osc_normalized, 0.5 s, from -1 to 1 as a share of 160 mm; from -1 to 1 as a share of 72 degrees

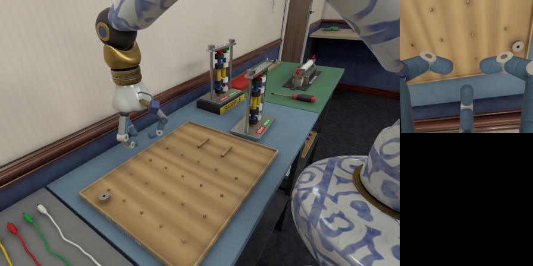R 583 146 918, -1 0 -100, 66 75 -1, 37, tips 0 -26 132, 23 13 133, -22 14 132. Base. Camera 184 442 1220, 50 -69 -52, -82 -57 -4

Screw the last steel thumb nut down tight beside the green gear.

[0.095, 0.277, -0.171, 0.004, -0.001, 0.281, 0.49, 0.000, 0.000, 0.000, 0.000, 0.000, 0.000, 0.000, 0.000, 0.000, 0.000, 0.000, 0.000]
